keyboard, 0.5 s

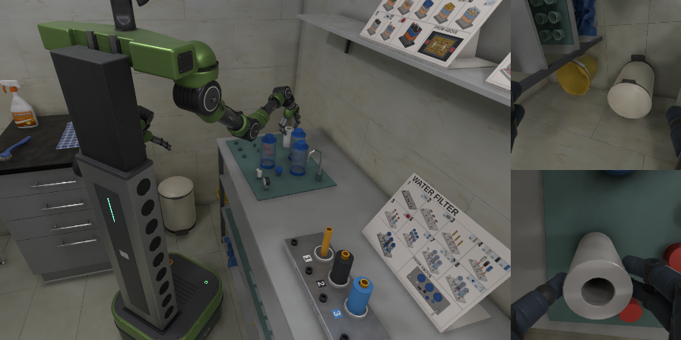R 215 780 1555, 0 100 0, -87 0 -49, 45, tips 0 -31 145, 12 31 147, -12 31 146. L -486 846 1400, 34 90 27, -92 37 -7, 126, tips 0 75 145, 12 -74 147, -12 -74 147. Base. Camera 883, 2 56 83, 100 -4 0

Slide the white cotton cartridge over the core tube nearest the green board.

R> d33 r57 s23 i5 e7 l6 x15 index 0 -2 -1
